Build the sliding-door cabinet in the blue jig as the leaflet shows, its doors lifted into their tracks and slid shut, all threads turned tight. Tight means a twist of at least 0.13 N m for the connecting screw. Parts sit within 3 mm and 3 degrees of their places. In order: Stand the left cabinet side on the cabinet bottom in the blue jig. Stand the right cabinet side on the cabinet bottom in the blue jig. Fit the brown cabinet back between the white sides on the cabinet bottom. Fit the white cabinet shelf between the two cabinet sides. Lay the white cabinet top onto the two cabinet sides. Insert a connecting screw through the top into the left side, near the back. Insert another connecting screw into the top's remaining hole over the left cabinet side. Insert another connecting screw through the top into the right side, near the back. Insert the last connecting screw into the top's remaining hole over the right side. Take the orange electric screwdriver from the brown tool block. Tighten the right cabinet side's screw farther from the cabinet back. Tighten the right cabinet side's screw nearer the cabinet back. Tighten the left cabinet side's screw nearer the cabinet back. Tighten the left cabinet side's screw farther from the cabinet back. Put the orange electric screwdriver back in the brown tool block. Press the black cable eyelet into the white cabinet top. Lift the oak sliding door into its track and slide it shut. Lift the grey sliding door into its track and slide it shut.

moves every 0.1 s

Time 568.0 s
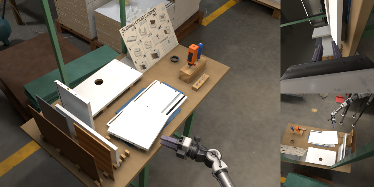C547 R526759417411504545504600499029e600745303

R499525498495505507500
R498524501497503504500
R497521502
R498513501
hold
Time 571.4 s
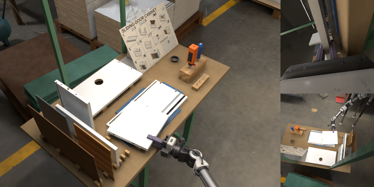C547 R511769427412502548499600495016e587744315

R499483502511501495500
R497483503513501495500
R496485504515501494500
R496486505516500493500
R496487504516501493500
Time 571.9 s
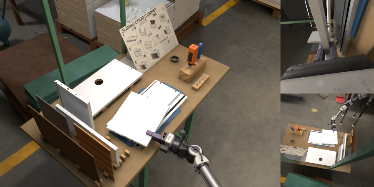C547 R510762429413504549513598515016e589743315

R496488504516501494500
R496489503516501494500
R495490503515501493500
R495491502515502492500
R495491501515501493500
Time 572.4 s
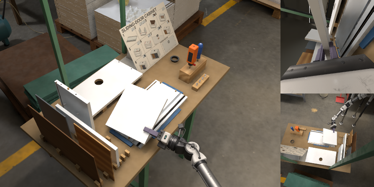C547 R508757431415504552527588538016e588743316

R495491500515501493500
R495492500515501493500
R495492500515501493500
R495493499515501493500
R494493498515501493500
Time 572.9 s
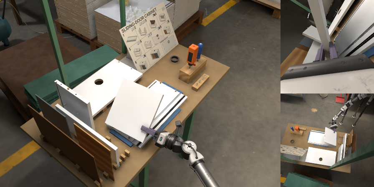C547 R505754431416504555541572557016e587744315

R495494498515502493500
R494494498515502493500
R494496496515501492500
R494497496515501492500
R495497495514501493500
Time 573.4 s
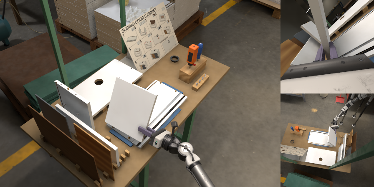C547 R502753430418504558552548570016e585746313

R495498495514501494500
R495499494514501494500
R495501494513501494500
R496501493513502494500
R496502492513502494500
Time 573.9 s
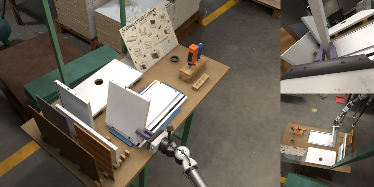C547 R500754428420503560559524577016e583749309

R495502492513501494500e498505492
R496502493512501494500e498504493
R497501494511501495500e495505492
R497501494509501496500e492506491
R498500496e494505494
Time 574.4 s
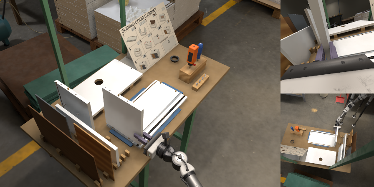C547 R498756425422501562562502578016e581751306

R499499498503500500500e496503497
Re497502498
Re497501498
R500497499501500502500e497502498
Re497502498
Re497502498
Re497501498
Re497502498
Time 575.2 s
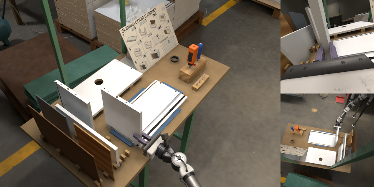C547 R498756424422501562562500578016e581752305

Re496502498
Re496502498
Re497501498
Re497502498
Re497502498
Re497502498
R500496499e497501498
R500495499e497502498
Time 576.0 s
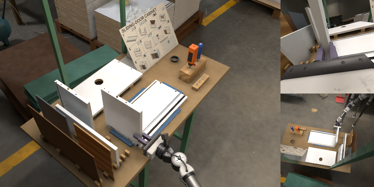C547 R498756424422501562562500578016e581752305

Re497502498
Re497502498
Re497501498
R500498499e497502498
Re497502498
Re497502498
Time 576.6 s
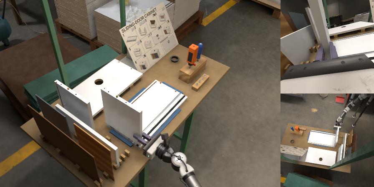C547 R498756424422501562562500578016e581752305

R500498499e495502497
R500501499502500502500e493504495
R500503499502500503500e492504495
R501502499e494504496
R501501499e496502497
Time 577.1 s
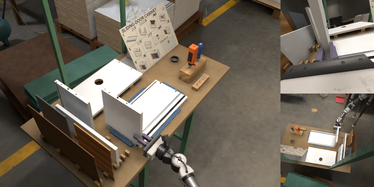C547 R498757424422499562562500578016e579752305

R500502499e496502497
R500502499e495502497
R500503499e495502497
R500501499501500501500e496502498
Re497501498
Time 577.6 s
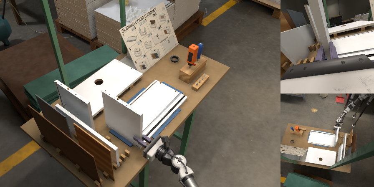C547 R498759424422500563563500578016e578753304

hold
hold
hold
R500499500
R500500500500500500518
hold
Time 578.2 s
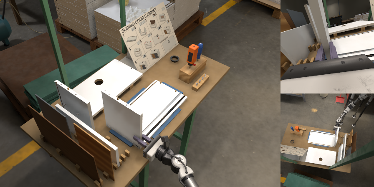C547 R498759424422500562562500578016e579752304

hold
hold
hold
hold
R502500499
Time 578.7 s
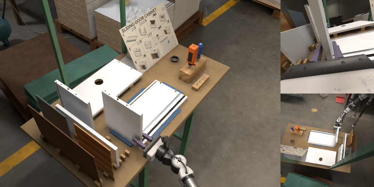C547 R498759424422500563563500578034e578753304

R512500491
R522498483e503510475
R525485482497500496503e513507476
R520470485494500492505e525498489
R513456492491500488500e535487508
